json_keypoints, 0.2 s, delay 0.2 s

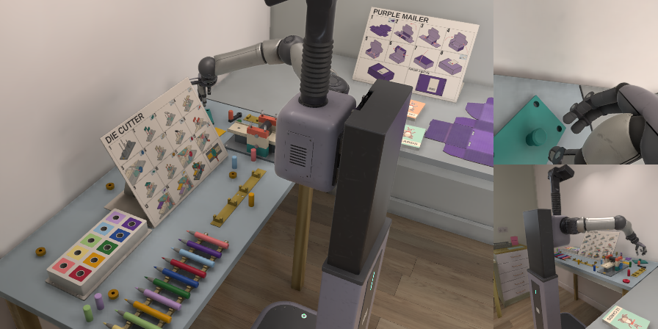R 604 -378 74, 0 0 -100, 64 -77 0, 25, tips 12 20 104, 20 58 105, 5 58 105, -8 34 55. Base. Camera -320 1019 1007, 38 -71 -59, -88 -47 0
{"arm": {"points": [604.6, -378.0, 194.5, 589.7, -360.5, 74.5, 618.8, -395.2, 74.4], "thumb": [12.5, 20.5, 104.3], "index": [19.8, 58.5, 105.1], "middle": [4.9, 58.2, 104.9], "ring": [-8.2, 33.8, 55.1]}, "base": [0.0, 0.0, 0.000]}

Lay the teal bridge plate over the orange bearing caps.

{"arm": {"points": [611.8, -376.2, 148.2, 597.6, -358.2, 28.2, 627.1, -392.9, 28.1], "thumb": [12.5, 20.0, 104.3], "index": [19.8, 58.9, 105.2], "middle": [4.9, 58.4, 105.0], "ring": [-8.2, 34.1, 54.6]}}
